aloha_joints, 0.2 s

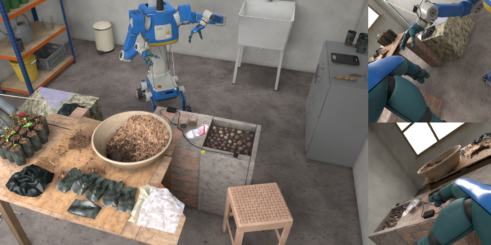R joints -5 23 -2 142 13 -55 95, 522 -190 868, 66 71 -26, 73 -68 0, 96, tips 15 -9 124, 21 102 126, 4 103 126. L joints 36 78 -7 126 116 -82 -24, 401 204 936, 0 0 -100, -17 98 0, 96, tips 15 12 123, 21 -106 124, 4 -106 125. Torso joints 428. Base. Camera 2801 -749 2137, -73 26 -63, 33 94 0
[0.630, 1.355, -0.127, 2.192, 2.030, -1.440, -0.418, 1.00, 0.015, 0.012, 0.123, 0.021, -0.106, 0.124, 0.004, -0.106, 0.125, -0.082, 0.409, -0.030, 2.473, 0.230, -0.958, 1.658, 1.00, 0.015, -0.009, 0.124, 0.021, 0.102, 0.126, 0.004, 0.103, 0.126, 0.428, 0.000, 0.000, 0.000]

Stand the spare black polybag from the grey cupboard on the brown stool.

[0.630, 1.355, -0.126, 2.193, 2.030, -1.440, -0.417, 1.00, 0.015, 0.012, 0.123, 0.021, -0.106, 0.124, 0.004, -0.106, 0.125, -0.083, 0.409, -0.030, 2.475, 0.229, -0.959, 1.659, 1.00, 0.015, -0.009, 0.125, 0.021, 0.102, 0.126, 0.004, 0.103, 0.126, 0.428, 0.025, 0.052, 0.118]
